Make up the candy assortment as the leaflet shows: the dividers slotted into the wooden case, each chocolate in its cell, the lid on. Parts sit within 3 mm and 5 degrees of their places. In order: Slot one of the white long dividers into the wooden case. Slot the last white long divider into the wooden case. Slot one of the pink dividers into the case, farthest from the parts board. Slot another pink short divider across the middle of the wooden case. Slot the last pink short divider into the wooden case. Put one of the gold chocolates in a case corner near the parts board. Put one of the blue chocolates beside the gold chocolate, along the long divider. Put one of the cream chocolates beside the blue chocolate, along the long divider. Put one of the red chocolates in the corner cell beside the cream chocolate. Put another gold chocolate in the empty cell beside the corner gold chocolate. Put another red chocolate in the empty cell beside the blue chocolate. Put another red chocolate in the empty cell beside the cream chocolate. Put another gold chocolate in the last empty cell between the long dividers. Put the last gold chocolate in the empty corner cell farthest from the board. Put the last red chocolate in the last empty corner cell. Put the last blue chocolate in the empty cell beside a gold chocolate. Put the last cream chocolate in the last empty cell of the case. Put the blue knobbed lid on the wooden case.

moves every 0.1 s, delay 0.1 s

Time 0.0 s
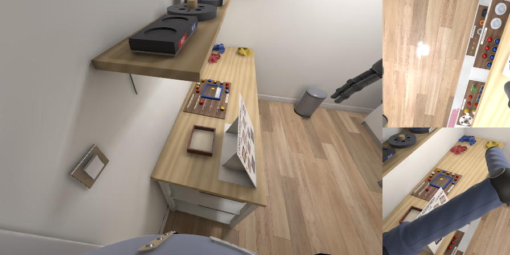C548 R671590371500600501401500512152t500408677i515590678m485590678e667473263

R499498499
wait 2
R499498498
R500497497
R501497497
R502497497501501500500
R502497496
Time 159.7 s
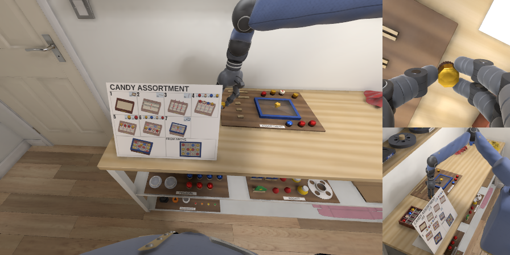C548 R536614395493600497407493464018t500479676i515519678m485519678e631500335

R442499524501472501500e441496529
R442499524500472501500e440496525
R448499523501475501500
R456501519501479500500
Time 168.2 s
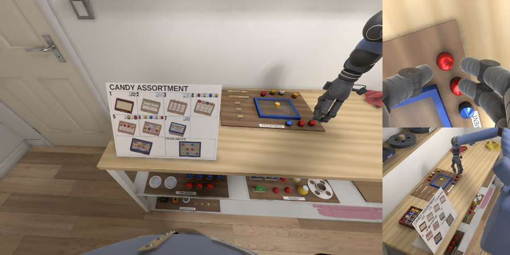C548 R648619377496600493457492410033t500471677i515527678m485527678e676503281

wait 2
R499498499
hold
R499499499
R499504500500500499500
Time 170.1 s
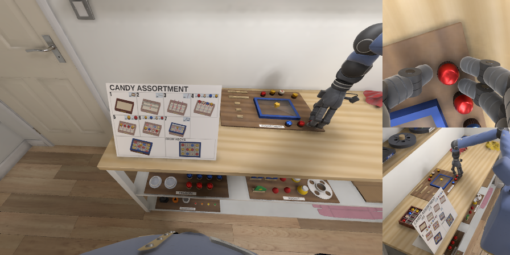C548 R649629377497600493457492410033t500471677i515527678m485527678e678509283

R499498500
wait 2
R498498499
hold
Rt500505500i500496500m500495500
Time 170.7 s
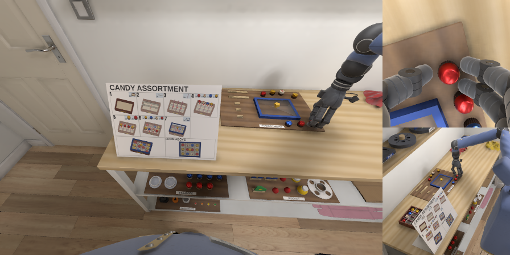C548 R649629377497600493457492410033t500471677i515527678m485527678e678509283

Rt500506500i500495500m500494500
Rt500506500m500494500
Rt500506500i500495500m500494500
Rt500506500i500495500m500494500
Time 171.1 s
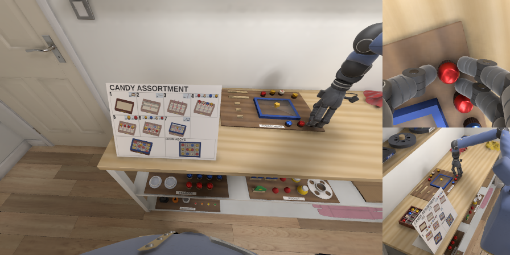C548 R648629377497600493457492410023t500477677i515522678m485522678e678509283

Rt500501500i500499500m500498500
Rt500504498i500498499m500497498
Rt500507496i500496498m500495497
R499497499t500510496i500494498m500493497
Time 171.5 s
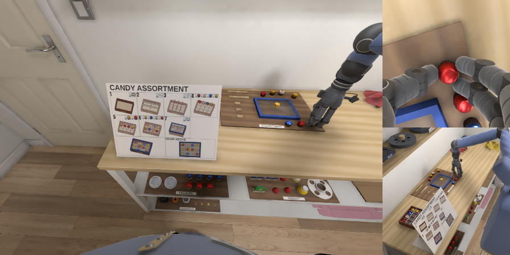C548 R648629377497600493457492410019t500479677i515521678m485519679e678509283

R499489499i500494498
R498479500
R491470501i500494498
R481467503
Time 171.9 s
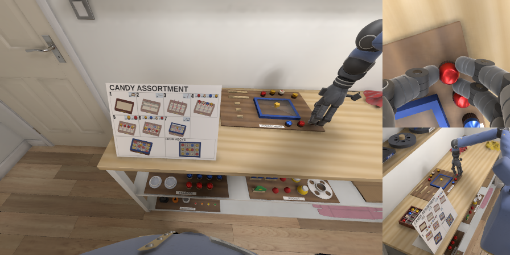C548 R648624377497600493457492410017t500480676i515520678m485519678e677507282

R463474507e486485516
R447485511e481486525
R439494513e479490531
R438498512e479494532
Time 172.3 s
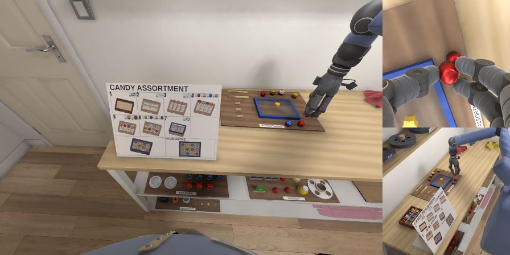C548 R634614381497600493457493410017t500480676i515520678m485519678e672500288

R439499512e478495532
R439499511e476496533
R438498512e475497534
R438499513e473498534
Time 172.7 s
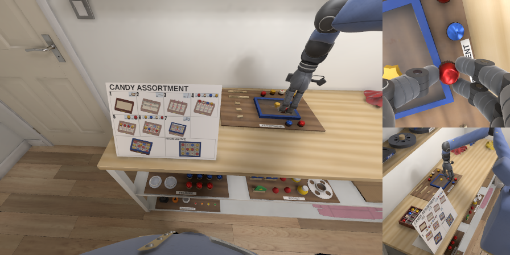C548 R607614386498600493457492410017t500480676i515520678m485519678e662496302

R439499512e471498533
R438499512e469499533
R438498513e467500533
R439499512e467502532
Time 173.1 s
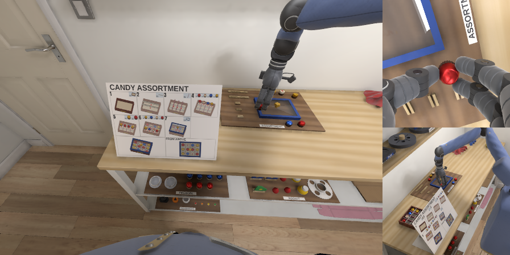C548 R581614392497600493457492410017t500480676i515520678m485519678e648494317

R439499512e465502531
R439499512e462502531
R439499512e461503529
R439498512e459503528
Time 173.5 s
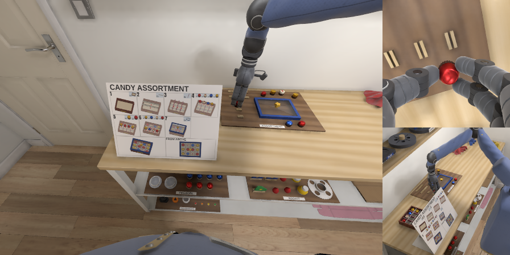C548 R554614398497600492457492410017t500480676i515520678m485519678e631494332

R439499512e457504527
R439499512e455504525
R439499512e454505523
R439499512501500501500e453507522
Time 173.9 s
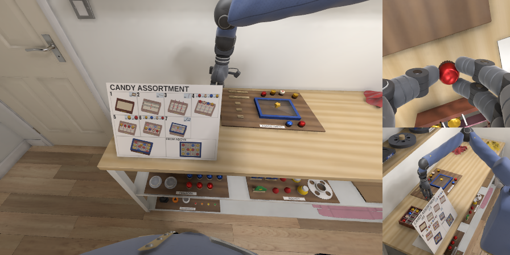C548 R528614404497600492457492410017t500480676i515520678m485519678e611494344

R439499512e452507520
R440499511
R447500510
R457502508
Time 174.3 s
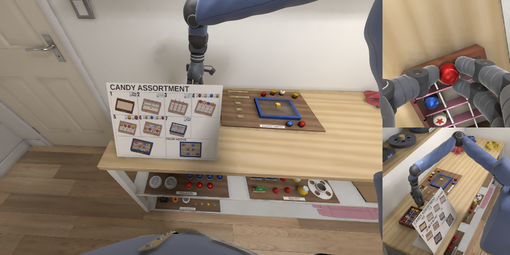C548 R502614409497600493457492410017t500480676i515520678m485519678e589496352

R470506505
R482509503
R491509501
R496506499
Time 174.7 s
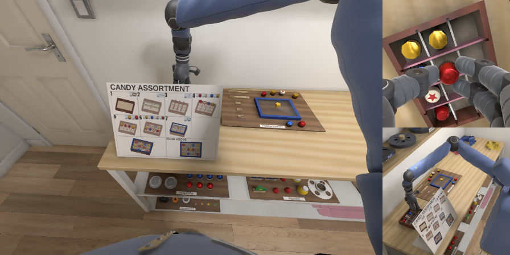C548 R488617412497600493457492410017t500480676i515520678m485519678e577500356

hold
hold
R499499500
hold
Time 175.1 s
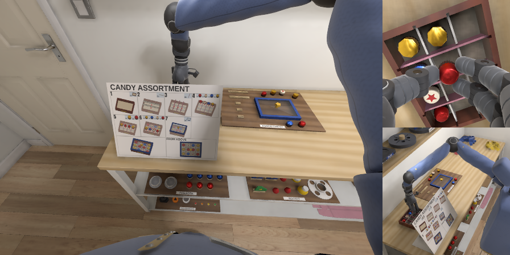C548 R487619412496600493457492410017t500480676i515520678m485519678e576501357

hold
R499502499
R499505499
R499507500500501499500
